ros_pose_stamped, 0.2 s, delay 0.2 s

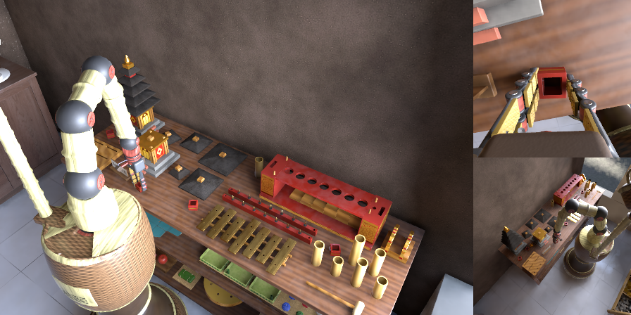R 418 105 27, 0 -1 -100, -39 -92 0, 39. Base. Camera -657 -854 1422, 68 29 -67, 37 -93 -2
pose: {position: {x: 0.4177, y: 0.1055, z: 0.0267}, orientation: {x: 0.980, y: -0.199, z: 0.001, w: 0.002}}
gripper: {position: 0.0389}
base: {forward: 0.0000, left: 0.0000, turn_left: 0.000}

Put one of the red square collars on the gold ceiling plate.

pose: {position: {x: 0.4180, y: 0.1055, z: 0.0487}, orientation: {x: 0.980, y: -0.199, z: 0.001, w: 0.002}}
gripper: {position: 0.0303}
